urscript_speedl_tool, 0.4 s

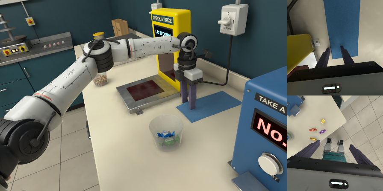R -91 134 -52, 0 100 0, -40 0 -92, 128. L 123 442 610, 1 100 -1, 36 -1 -93, 46. Camera 457, -8 52 85, 99 15 0

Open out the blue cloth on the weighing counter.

speedl(in_tool([0.000, 0.000, 0.000, 0.00, 0.00, 0.00]), a=5) # right
rq_move(0) # right
speedl(in_tool([0.001, 0.006, 0.004, -0.01, 0.00, 0.00]), a=5) # left
rq_move(201) # left
